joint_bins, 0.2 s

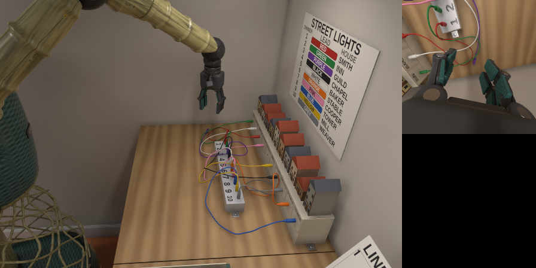R joints 134 -8 18 78 -8 -55 -23, 857 27 167, 2 2 -100, -71 70 0, 60. Torso joints 558. Base. Camera 483 -938 718, 27 79 -55, 95 -32 1

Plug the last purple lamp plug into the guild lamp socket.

116 123 131 127 123 138 118 138 128 128 128 128
